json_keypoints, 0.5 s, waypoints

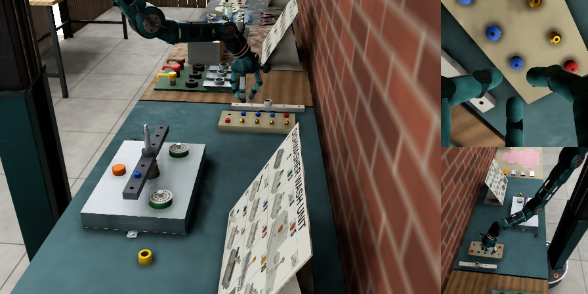R 561 180 891, 0 0 -100, -98 -22 0, 29, tips 0 -23 152, 20 11 153, -20 11 152. Base. Camera 335 -1260 1504, 9 87 -49, 99 -10 0
{"arm": {"points": [560.4, 180.0, 1011.1, 584.8, 185.1, 891.1, 536.7, 174.1, 891.0], "thumb": [0.0, -23.0, 152.3], "index": [19.8, 11.5, 152.7], "middle": [-19.8, 11.5, 152.4]}, "base": [0.0, 0.0, 0.000]}

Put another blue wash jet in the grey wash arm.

{"arm": {"points": [557.6, 178.0, 956.1, 582.0, 183.5, 836.1, 534.0, 172.2, 836.0], "thumb": [0.0, -22.4, 153.0], "index": [19.9, 11.6, 152.6], "middle": [-19.5, 11.3, 152.3]}}
